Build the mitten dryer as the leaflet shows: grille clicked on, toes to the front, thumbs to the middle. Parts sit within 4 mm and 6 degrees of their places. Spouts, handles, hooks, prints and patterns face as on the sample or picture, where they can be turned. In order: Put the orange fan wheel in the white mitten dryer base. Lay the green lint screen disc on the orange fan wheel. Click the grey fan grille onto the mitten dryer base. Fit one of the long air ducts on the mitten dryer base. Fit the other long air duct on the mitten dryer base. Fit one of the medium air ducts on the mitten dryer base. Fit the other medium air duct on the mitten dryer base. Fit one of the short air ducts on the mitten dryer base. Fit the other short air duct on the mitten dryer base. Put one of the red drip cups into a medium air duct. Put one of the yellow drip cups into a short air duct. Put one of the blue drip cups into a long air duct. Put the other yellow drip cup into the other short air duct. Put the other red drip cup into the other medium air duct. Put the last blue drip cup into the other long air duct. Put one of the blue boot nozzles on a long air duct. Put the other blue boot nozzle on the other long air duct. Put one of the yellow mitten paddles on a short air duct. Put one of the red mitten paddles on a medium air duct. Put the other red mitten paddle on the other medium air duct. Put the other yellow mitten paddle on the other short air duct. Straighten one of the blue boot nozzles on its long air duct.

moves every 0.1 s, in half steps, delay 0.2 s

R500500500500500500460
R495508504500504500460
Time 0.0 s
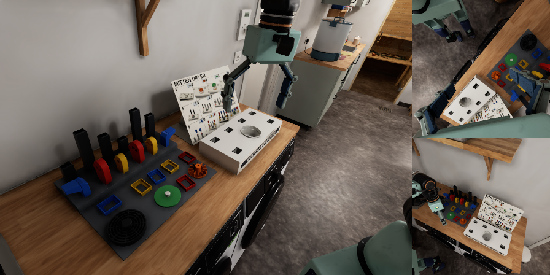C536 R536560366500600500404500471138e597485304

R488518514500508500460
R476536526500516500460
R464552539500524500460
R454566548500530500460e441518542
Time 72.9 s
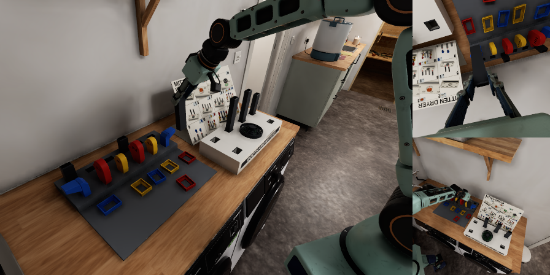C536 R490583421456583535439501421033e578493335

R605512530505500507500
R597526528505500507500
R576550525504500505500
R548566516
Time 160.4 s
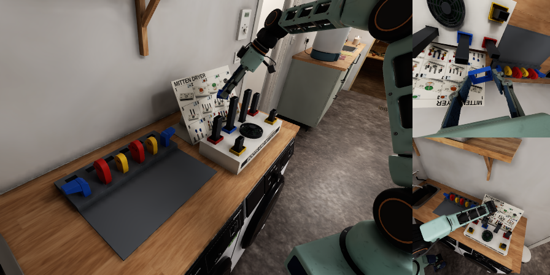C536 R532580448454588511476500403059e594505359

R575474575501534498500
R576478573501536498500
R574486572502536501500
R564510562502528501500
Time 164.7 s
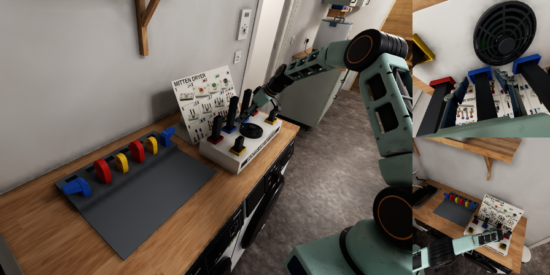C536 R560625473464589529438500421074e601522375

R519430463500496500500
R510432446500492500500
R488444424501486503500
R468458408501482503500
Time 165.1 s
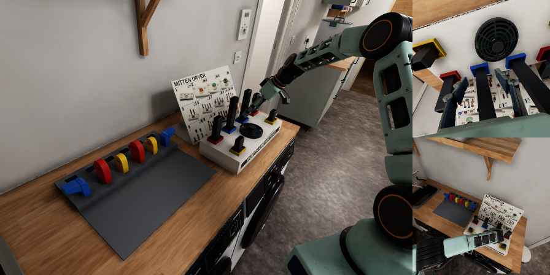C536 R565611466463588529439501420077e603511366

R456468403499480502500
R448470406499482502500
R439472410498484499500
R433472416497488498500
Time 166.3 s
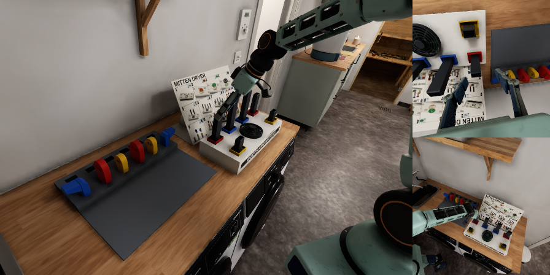C536 R519595423464591521452501413077e586494342

R391522514504510509500
R395526518506510510500
R402538522506510510500
R408554524506508510500
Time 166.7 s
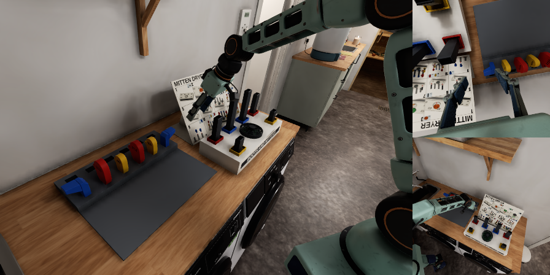C536 R493599425462589526444500417077e573501347

R427566523505506507500
R447570520504504505500
R468558516
R485540510502502504500
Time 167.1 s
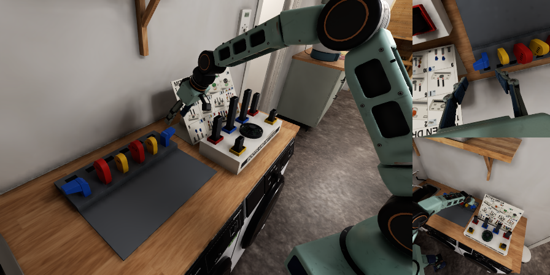C536 R477611430459586530441500420077e560512353

R499520506
hold
hold
hold
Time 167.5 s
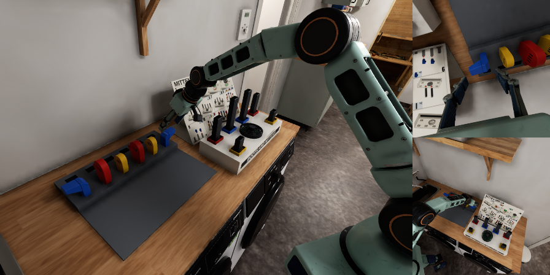C536 R474618431458585532440500420077e558516355

hold
R496512502
R493528505501500498500
R492540507
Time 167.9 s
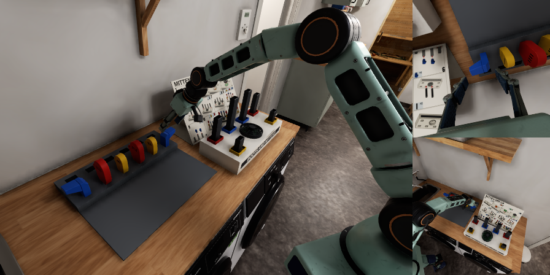C536 R474619432458585532440500420077e558516356

R489542507
R490540506
R493536505500500500460
R495524504500500500460
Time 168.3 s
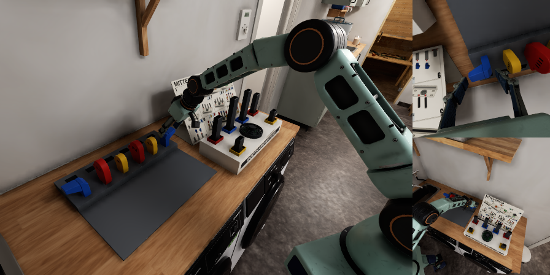C536 R472628433459585532440501420077e554522358

R496514502502500501460
R497506501502500501460
R500504500500500500490
R500504500498500499490
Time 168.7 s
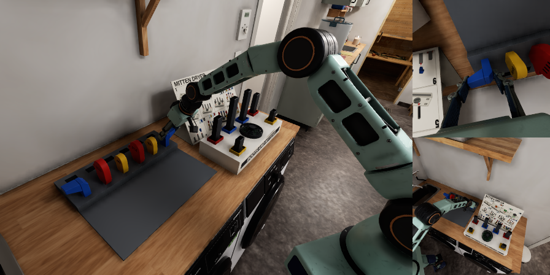C536 R471631434458585533440501420062e553524359

R500504500498500499490
hold
hold
hold
R501490498
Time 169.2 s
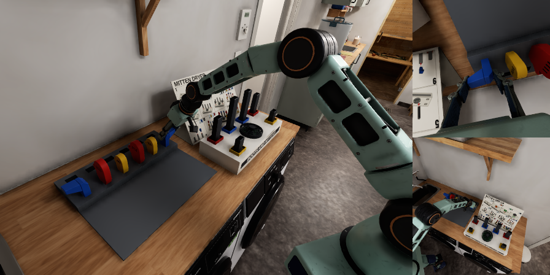C536 R471631434458585532440501420061e553524360

R501472498
R500454500
R505446503500502500500
R522436510500512500500
R542428519500522500500
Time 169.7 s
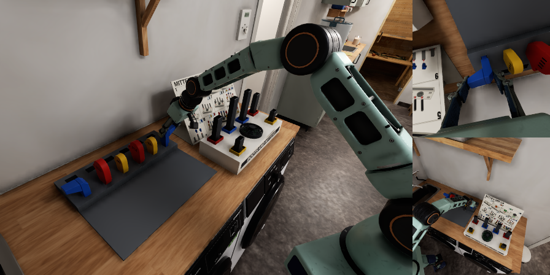C536 R471624434459585532440501420061e555520357

R559436527500528500500
R567448532500534500500
R569454533500538500500
R570454531500538500500
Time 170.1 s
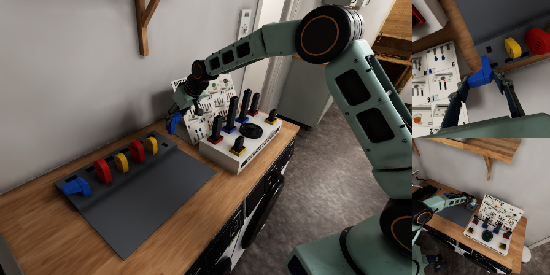C536 R483609439466585540424500435061e558511350

R572454532501536498500
R572454532501536498500
R572454532498538499500
R572456532498538499500
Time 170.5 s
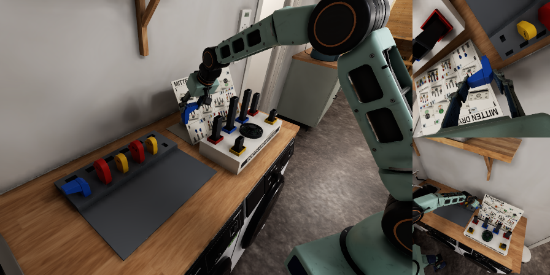C536 R499599446478585548409501458061e558506343

R571454534501536498500
R572454532501536498500
R572454532500536500500
R572456532500536500500
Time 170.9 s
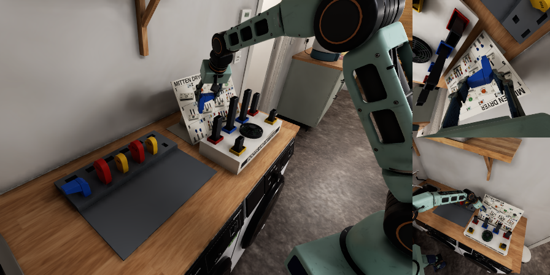C536 R513590452491585552402501481061e558505341

R572454532501538498500
R570456531501538498500
R570454531500536500500
R572454532500536500500
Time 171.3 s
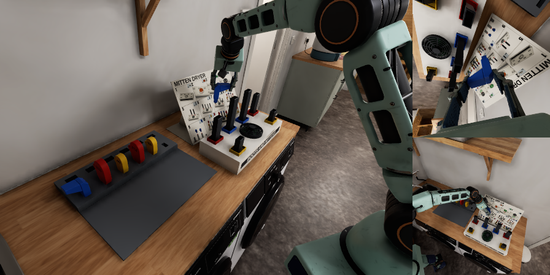C536 R530579459507585552401501513061e558506342

R572456532501536498500
R570456531501536498500
R572454532500538500500
R572460532500536500500
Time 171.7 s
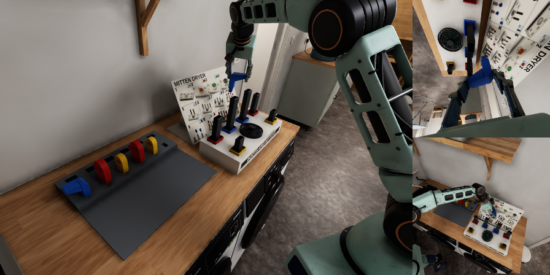C536 R544570465520585549407501536061e558509348

R565484528500532500500
R552508523501526498500
R529526514501516498500
R509532505
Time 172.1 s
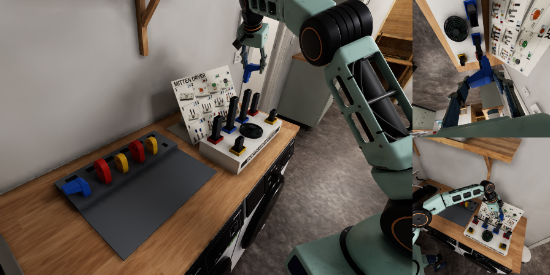C536 R559564471531585542419501559061e560517358

R503520499
hold
R500500500
hold
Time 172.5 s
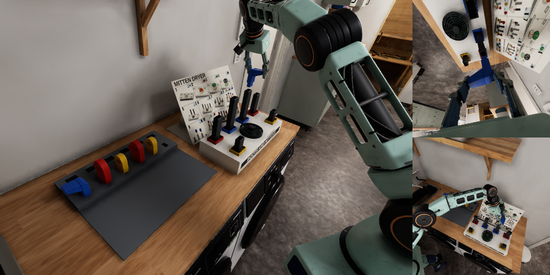C536 R561569472534585541422501563061e560517358

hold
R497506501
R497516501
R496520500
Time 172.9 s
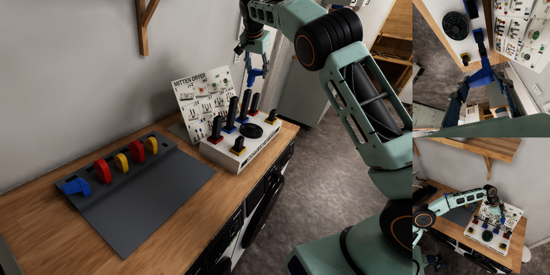C536 R561570472534585541422501562061e559518359

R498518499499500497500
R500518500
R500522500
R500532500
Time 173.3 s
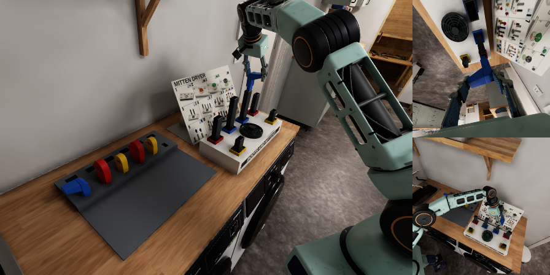C536 R561572472535584541422502562061e558518358

R499538502
R499540502
hold
hold
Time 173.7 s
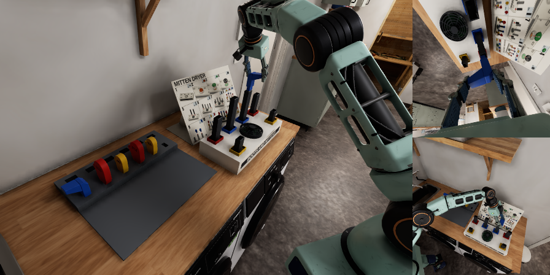C536 R561573472535583543422500562061e558517357

R497528501493500500500
R497516501495500501500
R500502500497500501500
R500488500499500502500
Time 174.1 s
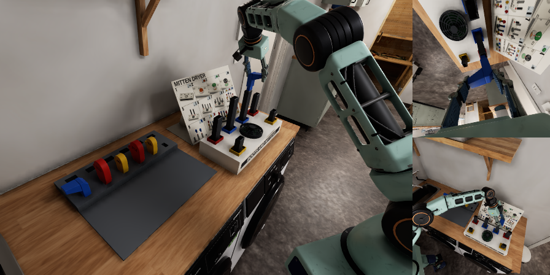C536 R561573472535583543422500562061e558517357

R501478498501500505500e502492492
R502476497503502506500e503488490
R499486497502502504500e504490493
Re502496497
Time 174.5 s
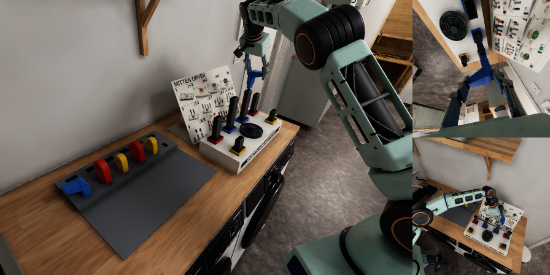C536 R561569471532584544422497563061e558515355

hold
hold
R500508500
R500516500
R500520500
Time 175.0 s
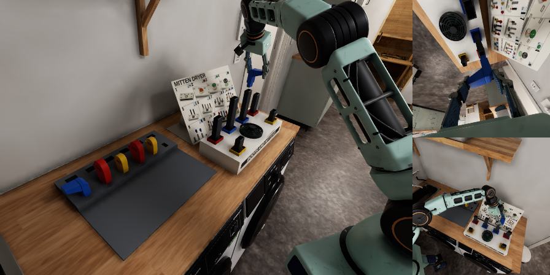C536 R561569471532584544423497563061e559515355

R500518500503500499500
R500518500
R498518499
R500520500
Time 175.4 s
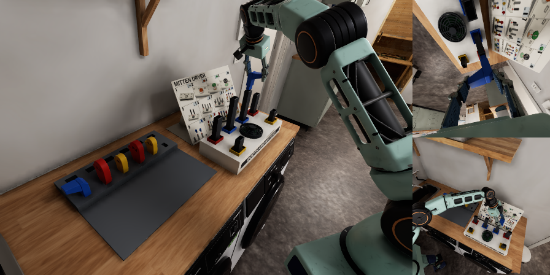C536 R561573472533583545423496563061e557515354

R500522500
R500520500
hold
hold
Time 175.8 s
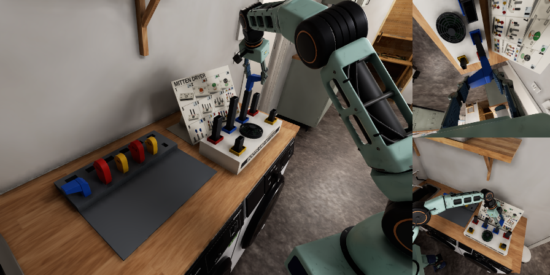C536 R561576471532583546422496563061e557515354

hold
R500516500
R502522501497498501500
R502524501
R502522501499500502500
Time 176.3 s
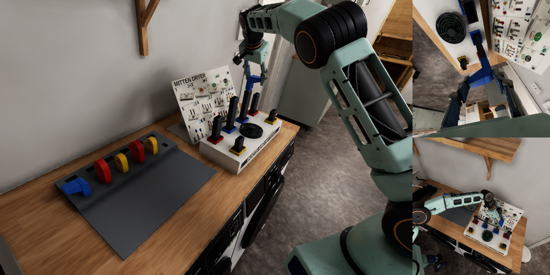C536 R561577471532583546422496563061e557515354

R500520500
R499518502
R499510502
R499502502497500498513
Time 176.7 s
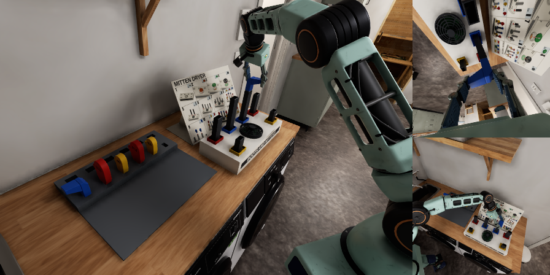C536 R561578471531583547422494562061e557514353

hold
hold
R502498501
hold
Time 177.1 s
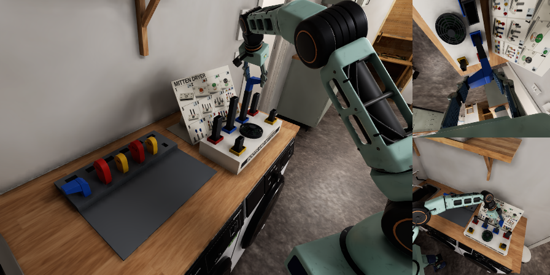C536 R561578472532583545422496562072e557515354

hold
hold
R498484496
R493466492500500500503
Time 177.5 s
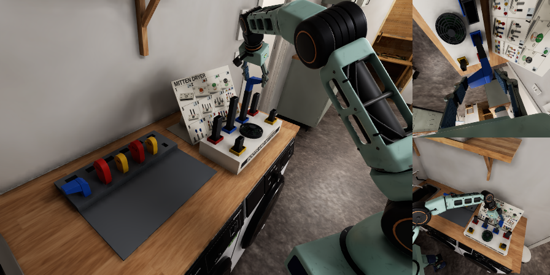C536 R561578472532583545422496562074e557515354

R490446485
R483438477500498500500
R460450461500490500500
R436472443500482500500
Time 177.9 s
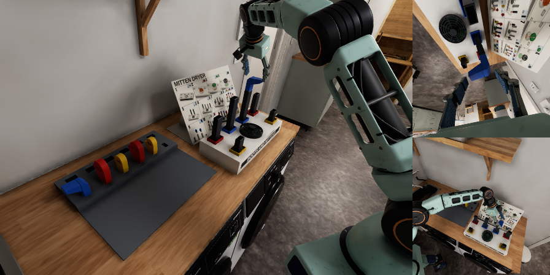C536 R559568468531583545422496562077e558512351

R421500432498478499500
R417520432498474499500
R416530433498472499500
R417530432498474499500
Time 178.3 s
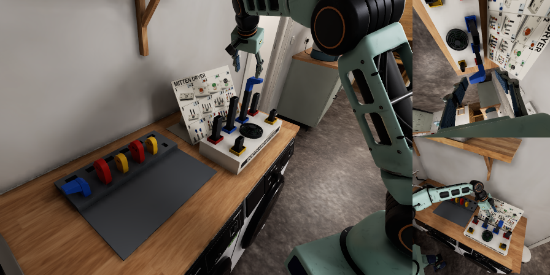C536 R543566455524583550413496548077e557504338

R418530430498474499500
R417530432497474501500
R419528433497474501500e496490459
R419528433500474500500
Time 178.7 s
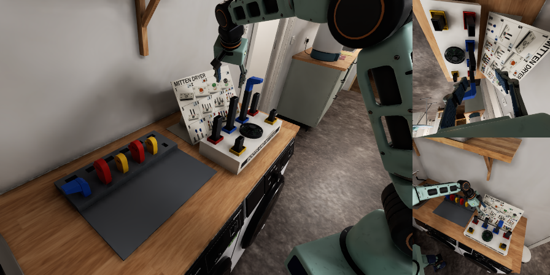C536 R525573441514584553405497530077e556500327

R417530432500472500500
R416530429498472499500
R419528433498474499500
R415530431498472499500
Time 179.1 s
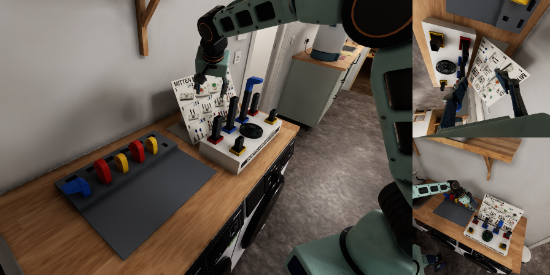C536 R507579426503584555400497510077e555498319

R418530430498472499500
R418530430498474499500
R418530430500472500500
R417528432500472500500
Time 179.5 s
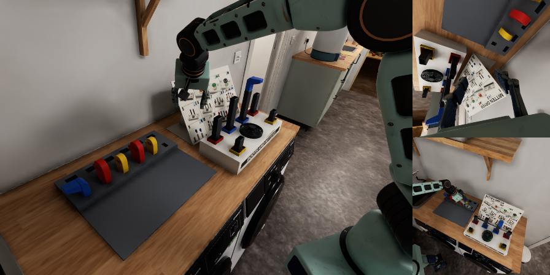C536 R489586411493584553401499489077e552499315

R419528433498472499500
R419528433498474499500
R417530432500474500500
R418530430500472500500
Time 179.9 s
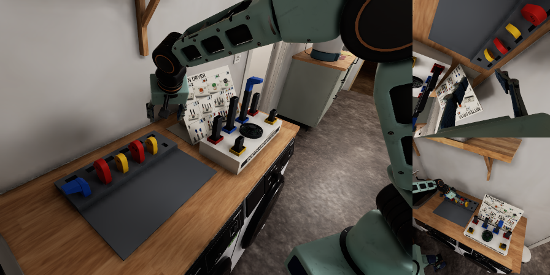C536 R470592396483584551405500469077e548502312

R418528430499472502500
R420530431499472502500
R419530433500472500500
R417530432500474500500
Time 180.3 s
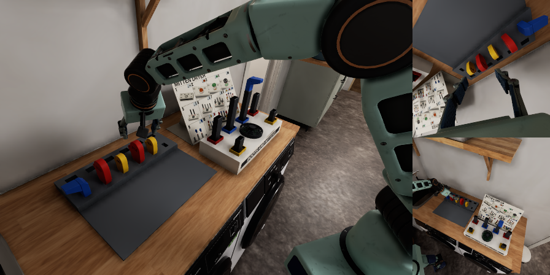C536 R452598382473584546413500450077e542506310

R418530430500474500500
R418528430500472500500
R420528431500472500500
R420530434500472500500
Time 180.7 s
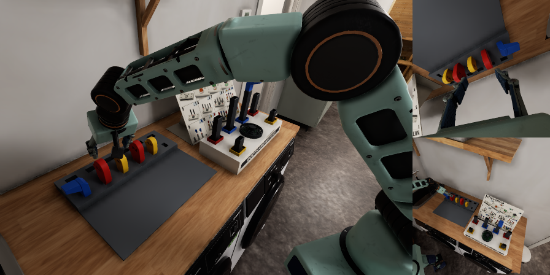C536 R434605367465585540425501434077e535513309

R426540444500476500500
R438546460499482502500
R459546479499488502500
R480534495
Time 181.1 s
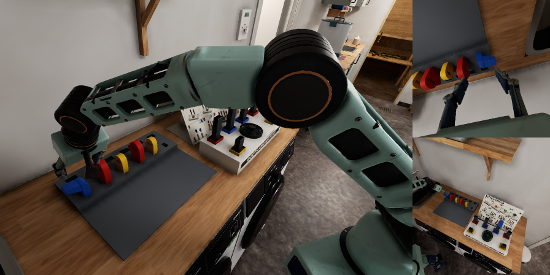C536 R418613355460585534438501422077e526524310

R493518500
hold
hold
hold
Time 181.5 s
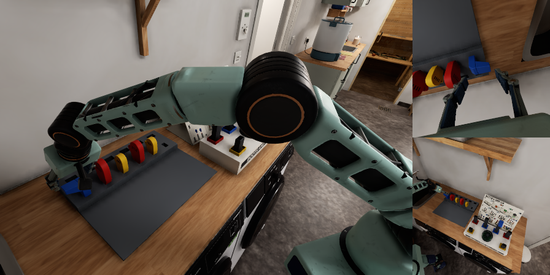C536 R415618354458585533440501420077e524528310

R498512503
R494528506
R492540507
R490542506
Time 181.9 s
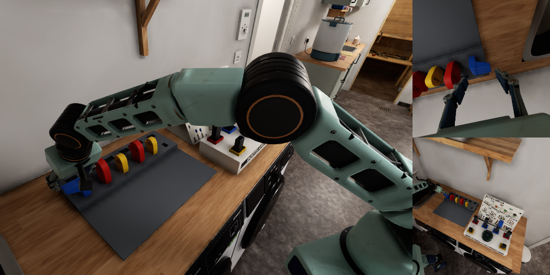C536 R415621354458585533440501420077e523530311

R490540506
R492534507500500500460
R495524504500500500460
R496514502500500500460
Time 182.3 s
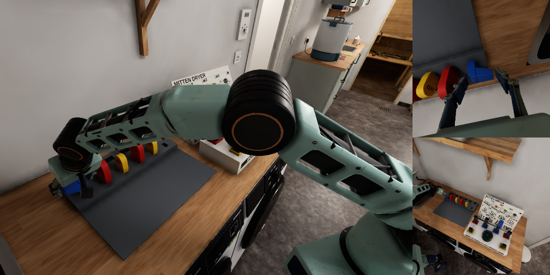C536 R413630356459585533439501420075e520536312

R497506501500500500460
R500504500500500500490
R500504500500500500490
R500504500500500500490
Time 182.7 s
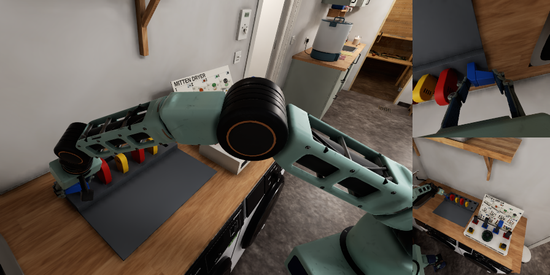C536 R412631356459585533439501420061e519538312

hold
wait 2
R500490500
R500476500
R501458498
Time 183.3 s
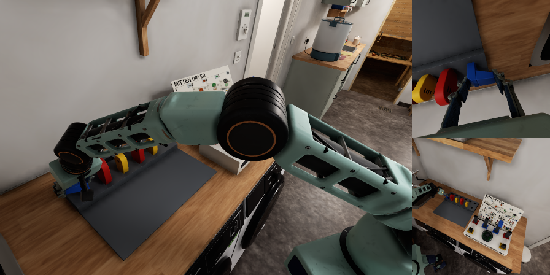C536 R412631356459585533439501420061e519537312

R503450499
R507438495
R513424489
R520412481
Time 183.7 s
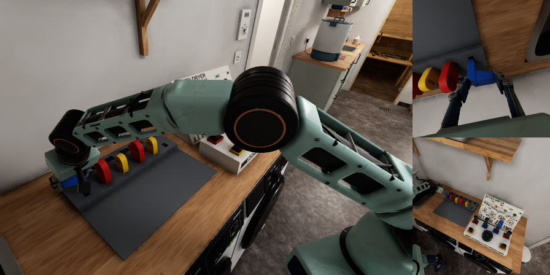C536 R413618356458585533439501420061e522531312

R525406480
R524412482
R522424485
R515446490
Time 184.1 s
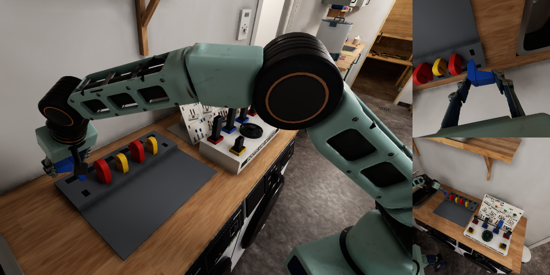C536 R418600352458585533439501420061e530519309

R508464493
R505482496
hold
hold
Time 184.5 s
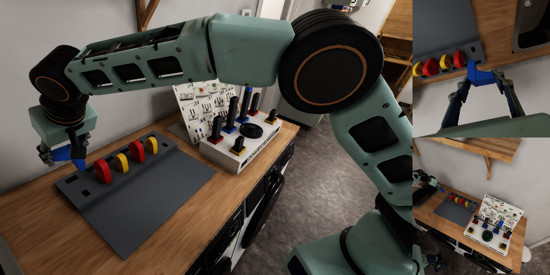C536 R420592350458585533439501420061e533515308

hold
B501499500
B503495500
B507489500
B511483500
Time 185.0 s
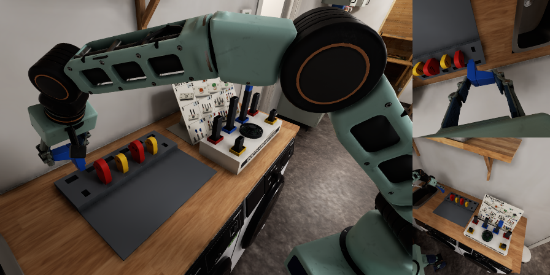C536 R420592350459585533439501421061e534515309

B515477499
B518473499
B520470500
B521467500
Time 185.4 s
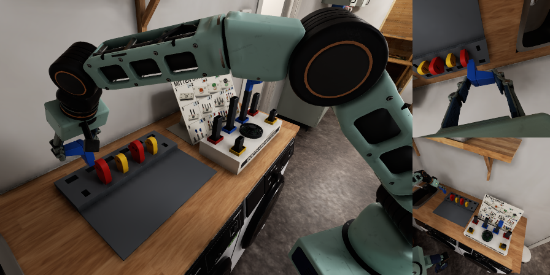C536 R427592358459585533439501421061e541515317

B523465499
B524464499
B523465500
B522466500
